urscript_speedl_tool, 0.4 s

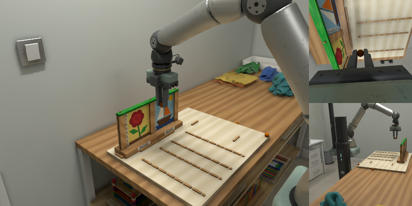R 22 372 842, 0 100 0, 73 -1 -68, 17. Base. Camera 593, -1 40 92, 100 2 0

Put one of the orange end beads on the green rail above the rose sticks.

speedl(in_tool([-0.187, -0.144, -0.036, 0.00, 0.00, 0.00]), a=5)
rq_move(255)
set_base([0.000, 0.000, 0.000])
